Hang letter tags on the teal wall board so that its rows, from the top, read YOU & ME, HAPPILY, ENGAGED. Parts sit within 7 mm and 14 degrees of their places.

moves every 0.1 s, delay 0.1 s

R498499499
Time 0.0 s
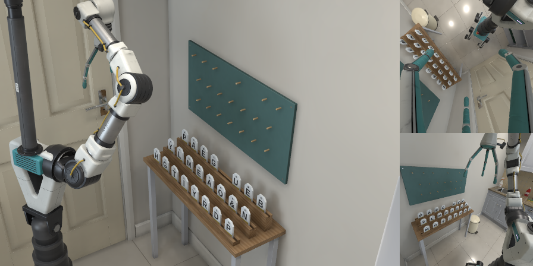C532 R413719698500600500413500550175t500404700i583548700m417548700e446691626

B500502496
B500508485
B501516470
B501524456
B502530444
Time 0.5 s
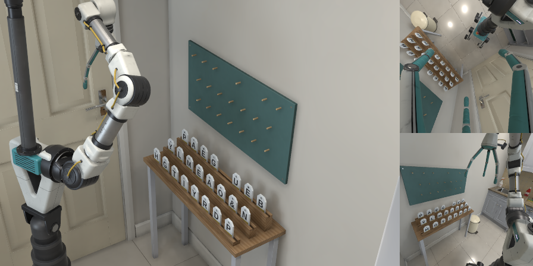C532 R414720695499600500417499556175t500404700i583548700m417548700e440690622

B502535434
B503538428
B503539425
B504538425
B503535429
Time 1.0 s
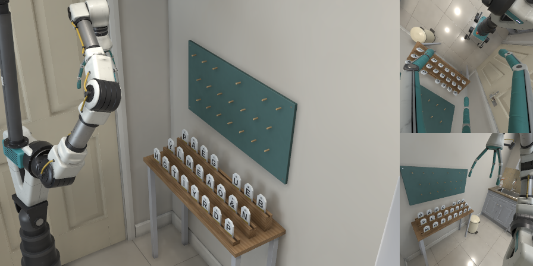C532 R410719690500600500433500574175t500404700i583548700m417548700e422690613

B503532437
B502527447
B501521460
B500513474
hold
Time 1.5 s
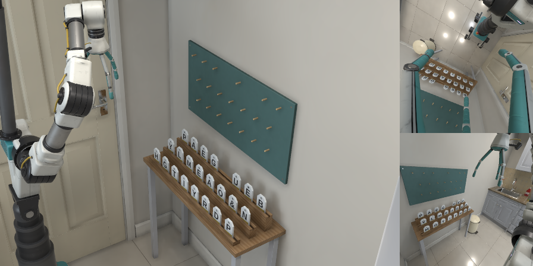C532 R408719685500600500448500586175t500404700i583548700m417548700e404691605

hold
hold
R500502499 B500501499
R499509502e503510501
R498517504e505518502
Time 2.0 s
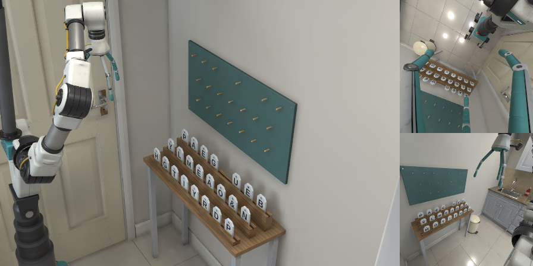C532 R409720683500600500449499586175t500404700i583548700m417548700e402691604

R498523505e506525502
R498520502e505524499
R496512499e503516497
R494503497
hold
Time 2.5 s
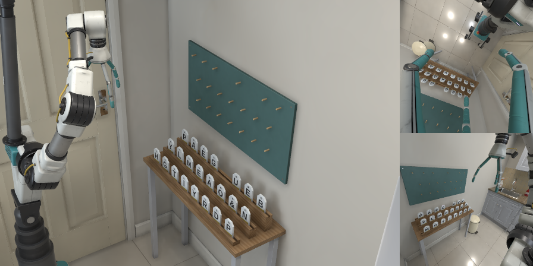C532 R409728684500600500449500586175t500404700i583548700m417548700e403700605

hold
hold
hold
R499500502
R502502504501499500500t500506500i495497500m505497500
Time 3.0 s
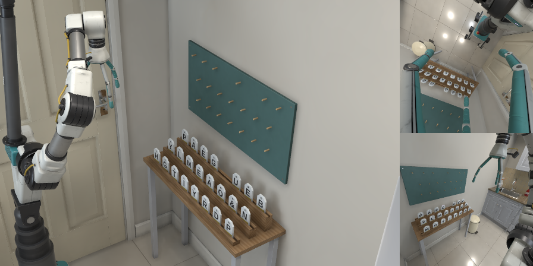C532 R408728684500600500449500586175t500404700i583548700m417548700e403699605

R507506507503497500500t500512500i490494500m510494500e515510499
R516514513505493500500t500512500i490494500m510494500e531520500
R525522519508490500500t500511500i491495500m509495500e544530500
R534530525511487499500t500511500i490495500m510495500
R539534528512485498500t500511500i491495500m509495500
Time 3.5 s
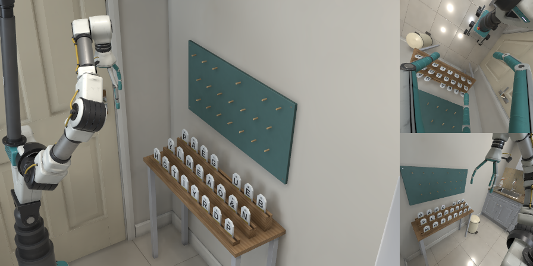C532 R415734689499600507442494581147t500421700i570540700m431540700e411705605

R541537528513484496500t500511500i491495500m509495500
R542538528513483495500t500511500i491494500m509494500e532535490
R542539527513483494500t500511500i491494500m509494500e528535487
R542538526513483492500t500511500i490494500m510494500e526535487
R540537525513483491500t500511500i490495500m510495500e524536487
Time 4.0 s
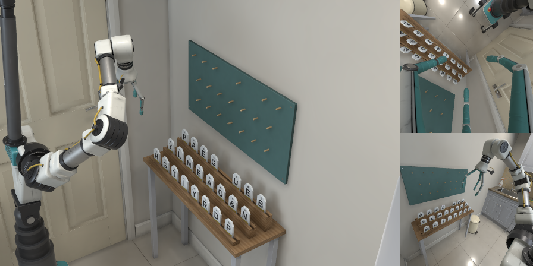C532 R436752704502596528421484560107t500441700i553530700m447530700e429722602

R539537524513483490500t500511500i490495500m510495500e522537485
R537536523513483490500t500504500i495497500m505497500e520536487
R535534523513484489500t500518498i478487497m522487497e518536486
R533532522513485488500t500502500i497498500m503498500e515535485
R531531522513485487500t500509499i488493499m512493499e514535487
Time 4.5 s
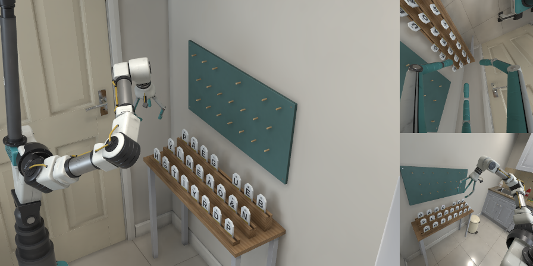C532 R452766715505589545408487537065t500460699i533519699m467519699e437734598

R529529521513486487500t500493501i508505501m492505501e512535486
R527527521513486487500e510533487
R525525521514487486500e508532486
R523523521514487486500
R521520520514488486500
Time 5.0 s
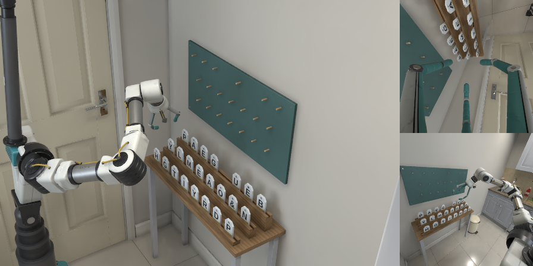C532 R466778725510577563401501515080t500453700i540523699m460523700e442748594

R520518519514489485500
R518515518515490485500
R516513517515490485500
R514511516516491485500
R512509515516491485500e500523489
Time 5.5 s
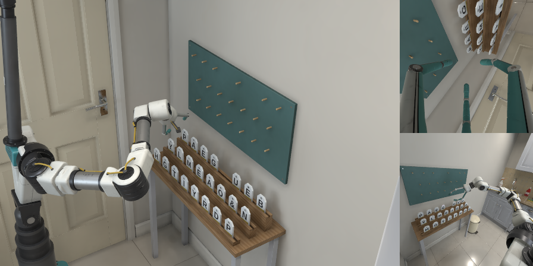C532 R476785735513556582403524499080t500453700i540524699m460524699e444763589

R510507512515492484500e499523488
R508505511515493484500e499522490
R506506509515493483500
R505506508515493483500
R503507505513493482500
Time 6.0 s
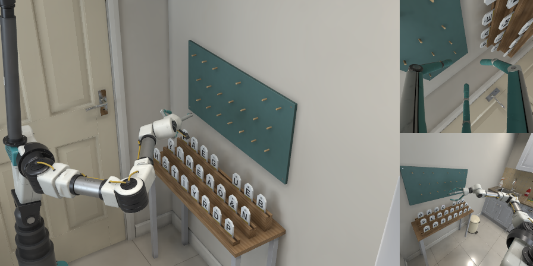C532 R480787741514533593412547496080t500453700i540524699m460524699e444772585

R501508504512494482500
R499511504510494481500
R496516505508495480500
R495523507505496479500
R495528511503497478500
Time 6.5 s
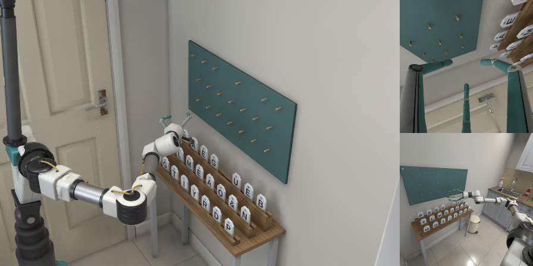C532 R481791742513517598428569497080t500453700i540524699m460524699e444782584

R497532515500499478500
R499535519498501478500
R501535523497505479500
R504533526496508480500
R505529528496511481500
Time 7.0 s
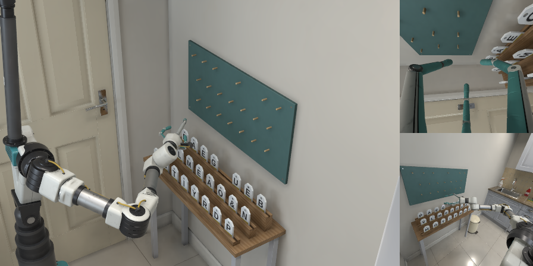C532 R481807751520514597456590496080t500453700i540524699m460524699e444808593

R508524528496513482500
R508519528496515484500
R508515527496517485500
R507511525496519487500
R505507523497520488500e483541548
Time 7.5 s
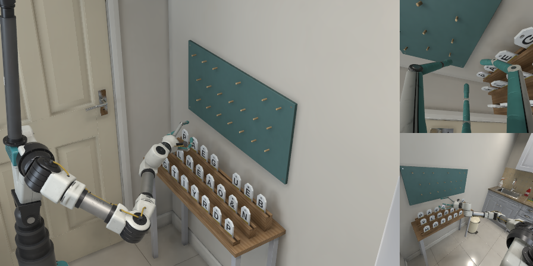C532 R486815762541513590477597496080t500453700i540524699m460524699e441826608

R504503519497521490500e483535548
R501502515497521491500
R498499510496522493500
R495499506496522495500
R492498503496521497500
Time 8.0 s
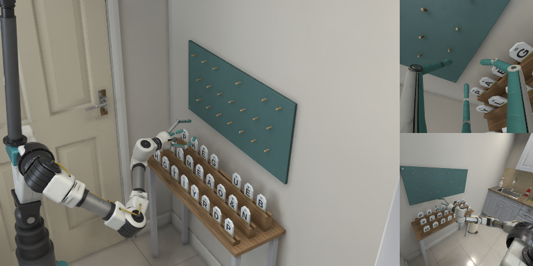C532 R490817767571510569490599496080t500453700i540524699m460524699e434841633

R491499500496518499500
R492499498497514500500
R494499498498509500500
R496499498499505500500
hold
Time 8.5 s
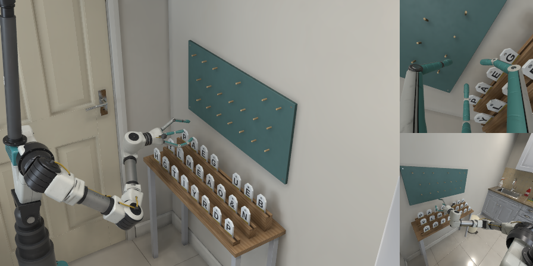C532 R488817766583512554490599494080t500453700i540524699m460524699e430843644

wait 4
R498498501
hold
hold
R503503504
R509509507
R519519512
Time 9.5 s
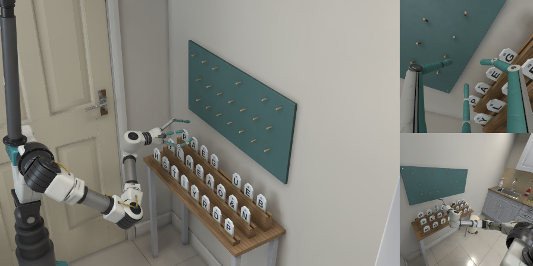C532 R489818766584512553490599494080t500453700i540524699m460524699e430843645

R525527515
R529536517
R529543517
R522546513
R514545508
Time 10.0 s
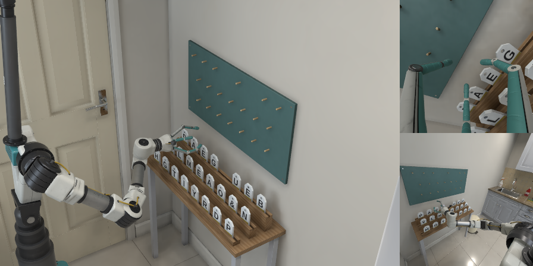C532 R500833773584512553490599494080t500453700i540524699m460524699e429844647

R505536504
R500525502
R498514501
hold
hold
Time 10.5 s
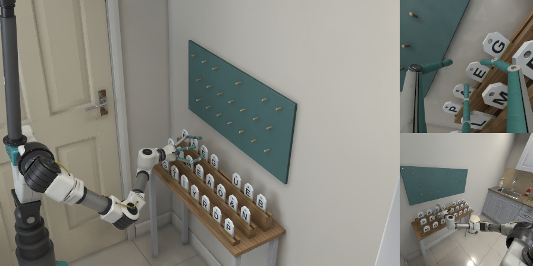C532 R503846774584512553490599494080t500453700i540524699m460524699e425847648

hold
R507501504
R514503508
R517504510
R514504508
R507501505
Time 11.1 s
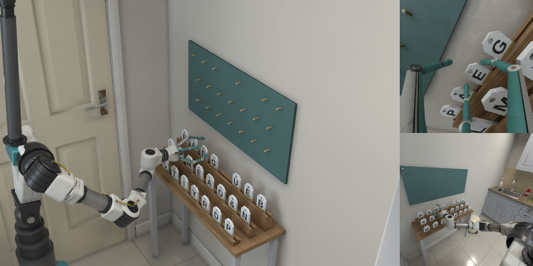C532 R508848777584512553490599494080t500453700i540524699m460524699e426845651

hold
hold
hold
Rt500503500i498498500m502498500
Rt500508500i493496500m507496500
Rt500501500i498499500m502499500
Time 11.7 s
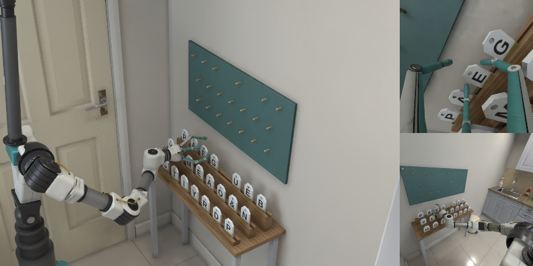C532 R509848778584512553490599494079t500454700i540523700m460523700e426845652

Rt500512498i485491498m515491498
Rt500503500i498499500m502499500
Rt500505500
Rt500510498i483492497m517492497
Rt500524493i467481490m533481490
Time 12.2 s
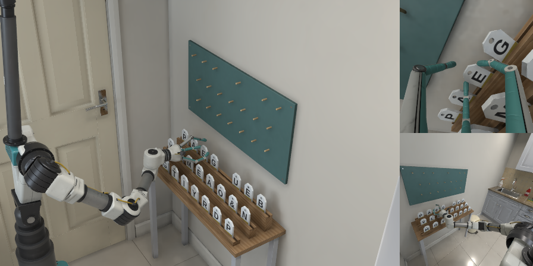C532 R509848778584512553490599494063t500463700i534519700m466519700e426845652

Rt500524492i463480487m537480487
Rt500488504i499506501m501506501
R499497501t500479506i501508501m499508501
R499493501t500480505i500509501m500509501
R499485501t500496500i497506500m503506500
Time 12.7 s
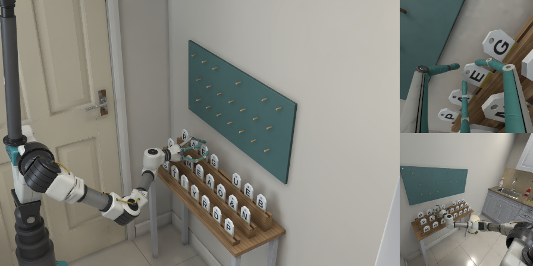C532 R509848778584512553489599494060t500465700i533516700m467516700e426845652

R498473500i496505500m504505500
R498462500t500502500i496503500m504503500
R496451504500500499500t500501500i496500500m505500500
R493443509501500498500i495498500m505498500
R487442516502500496500m505497499
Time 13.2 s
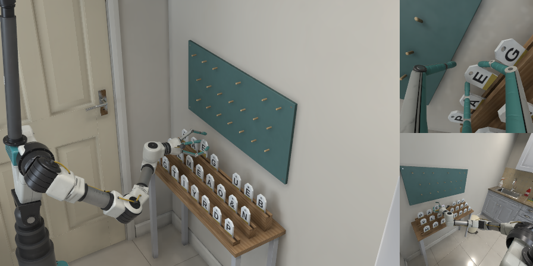C532 R509836778584512553490599494064t500464700i533522700m467522700e429842653

R482444522502500496500i494497499m506497499
R477450529503500495500i494496499m506496499
R473454535503500495500i493496499
R471460539503500495500i493496499m507497499
R471462542502500496500i492497498m507497498
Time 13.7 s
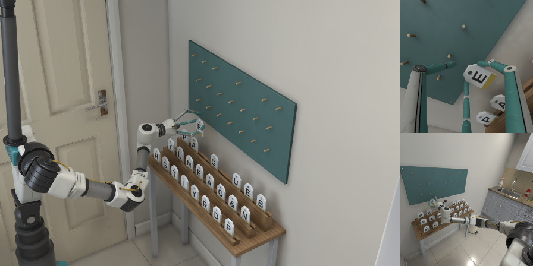C532 R502813788584505554496600497061t500465699i533519700m467519700e430834664

R478467541i492497498m508497498
R486472539
R497481531m509498499
R505488523i492498499
R506494512i491498499
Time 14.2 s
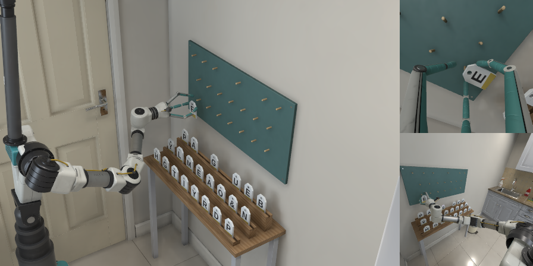C532 R494799806584501554499600499060t500465699i532517700m467518699e424823683

R503497505m510498499
Ri490499498
hold
Rm511498498
R499499500t500497500i493501498m508500498
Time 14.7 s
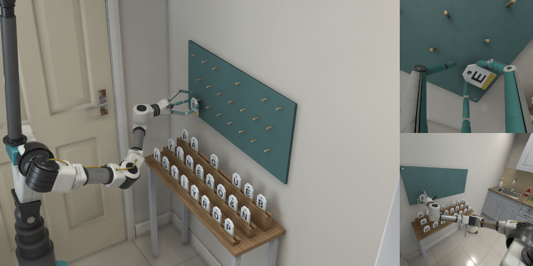C532 R496798809584501554499600499059t500465699i532517699m468518700e424822684

R502498502
R506498505i493501499m507501499
R510498508t500499500
R512499509
R511500509m506500499
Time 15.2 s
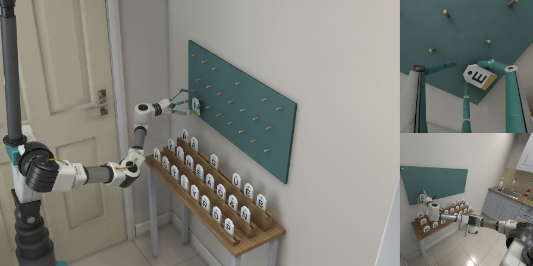C532 R498798810584501554499600499063t500462699i533520699m468519699e424821685

R509500507
R505500504i494499500
Rm506500499
Rm505500499
hold
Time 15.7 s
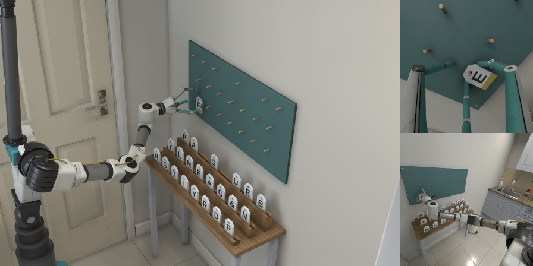C532 R502798813584501554499600499063t500461699i533519699m468519699e423818687

hold
Rt500495500i499503499m500503499
Rt500492500i504505500m496505500
Rt500493500i505506499m495505500
Ri506504500m495504501
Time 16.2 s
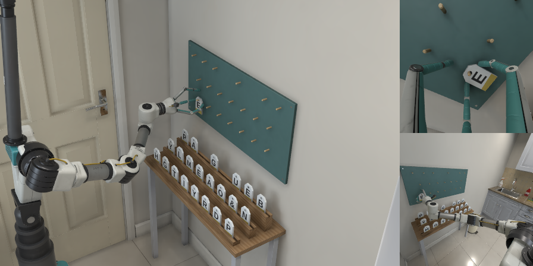C532 R502798813584501554499600499075t500454699i536524699m464524699e423818687

Ri504500500m496500500
Ri503499500m497499500
Ri502499500
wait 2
R491499495
R484499490
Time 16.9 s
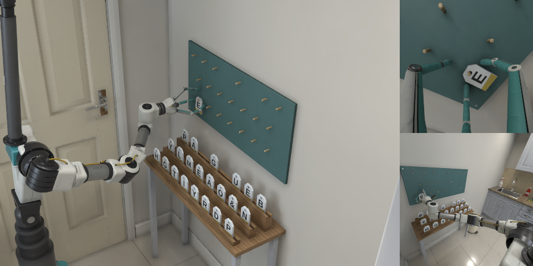C532 R502798813584501554499600499081t500453699i541524699m460523699e423818687

R477500483
R476500477
R483504467
R494507457
R507512447
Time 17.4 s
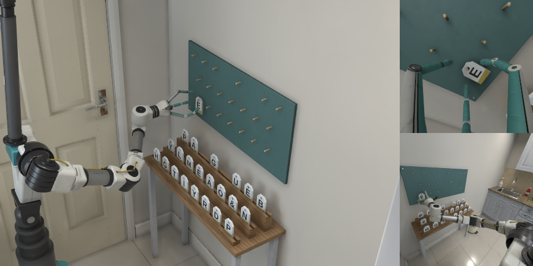C532 R494799805584501554499600499081t500453699i541524699m460523699e425825680

R516515441
R522516439
R524516439500500500500
R524516439
R523516439499500501500
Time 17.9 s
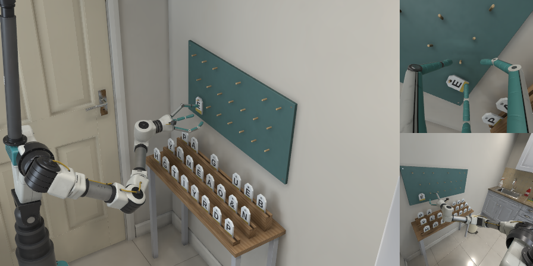C532 R501806779584502554499600499081t500453699i541524699m460523699e432835656

R523517439
R524516439499500502500
R524516439499500502500
R524516439499500502500
R524516439498501502500
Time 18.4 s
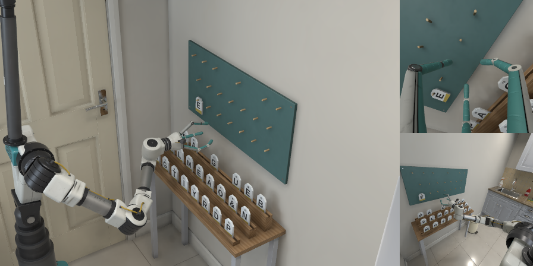C532 R512814752584504554496600498081t500453699i541524699m460523699e435839629

R524516439
R524515439499500502500
R523516439499500502500
R524515439499500502500
R523516440498500502500
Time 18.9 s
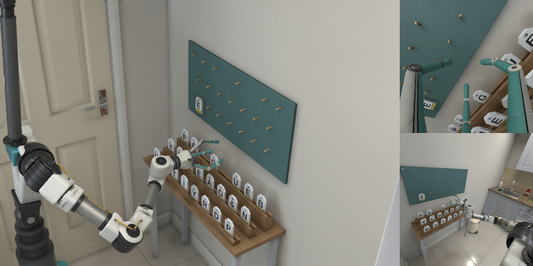C532 R523822725584508554493600496081t500453699i541524699m460523699e434836603

R524516439
R524516439499500502500
R524516439
R524515439499500501500
R524517439
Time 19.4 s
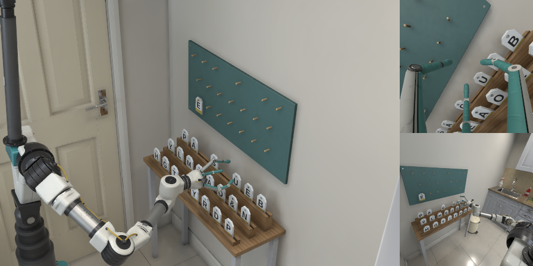C532 R536830695583511554490599494081t500453699i541524699m460523699e426829578

R523518440
R522524444
R519529450
R514535464
R508538477
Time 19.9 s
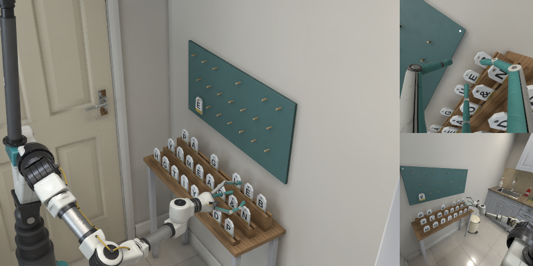C532 R546841670583512554490599493081t500453699i541524699m460523699e417833571

R503534489
R500527496500501500500
R499514500
hold
R499499501
